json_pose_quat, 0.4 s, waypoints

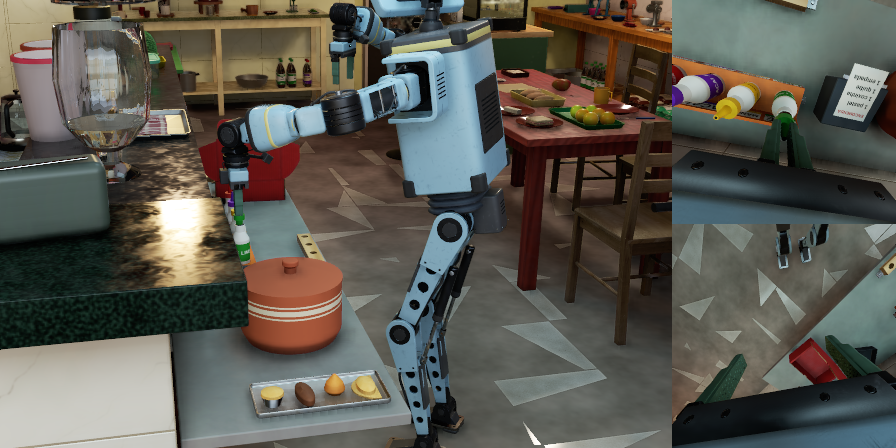R 388 -189 419, 0 1 -100, 0 100 1, 110. L 366 582 193, -1 1 -100, -58 82 1, 11. Base. Camera -724 2491 917, 37 -87 -33, -92 -39 0
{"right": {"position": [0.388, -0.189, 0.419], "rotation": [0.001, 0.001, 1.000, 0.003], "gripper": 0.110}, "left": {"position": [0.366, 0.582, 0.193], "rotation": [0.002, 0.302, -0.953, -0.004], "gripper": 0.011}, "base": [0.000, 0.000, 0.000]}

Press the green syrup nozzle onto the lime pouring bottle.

{"right": {"position": [0.388, -0.189, 0.420]}, "left": {"position": [0.365, 0.582, 0.175], "rotation": [0.000, 0.302, -0.953, -0.002], "gripper": 0.000}}
